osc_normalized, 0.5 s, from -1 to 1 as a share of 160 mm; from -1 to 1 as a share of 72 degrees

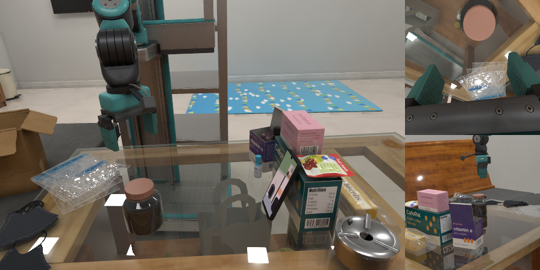R 741 47 228, 0 0 -100, 80 -59 0, 94. Camera 1289 256 477, -91 -9 -41, -7 100 -5

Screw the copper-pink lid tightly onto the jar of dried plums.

[-0.013, -0.004, 0.006, 0.000, 0.000, 0.000, -1.00]
